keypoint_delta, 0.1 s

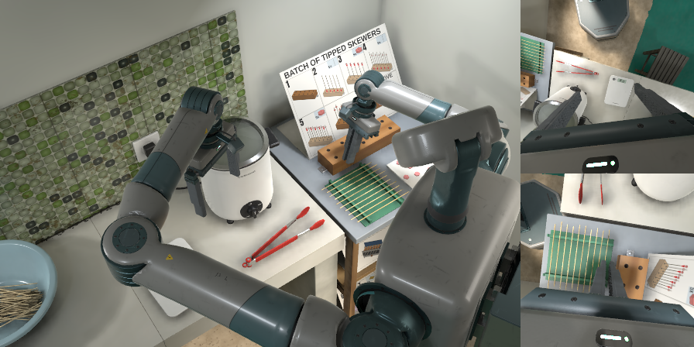R 161 1428 1358, -22 97 -14, -55 0 84, 8. L -182 1107 971, 0 100 0, -53 0 -85, 128. Base. Camera 1518, -6 74 68, 100 8 0

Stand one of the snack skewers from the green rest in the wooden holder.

R507529496502501498497501506 L500500500 B500500500
